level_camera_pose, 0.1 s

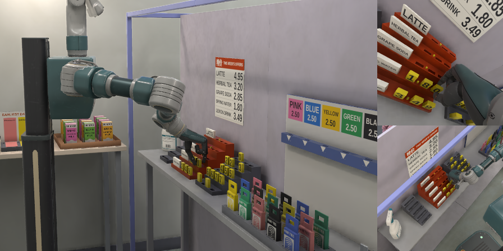R 40 452 2000, 16 99 5, 95 -17 25, 10, tips 15 29 125, 15 63 126, 7 45 66, -10 40 58, -22 41 53. Base. Camera 519, 0 16 99, 100 0 0
R510613750516599505595483525010t500500500i500500500m500500500r500500500l500500500 B500500500

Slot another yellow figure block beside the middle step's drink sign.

R510610750516599505595483525010t500501500i500501500m500499505r500500504l501499505
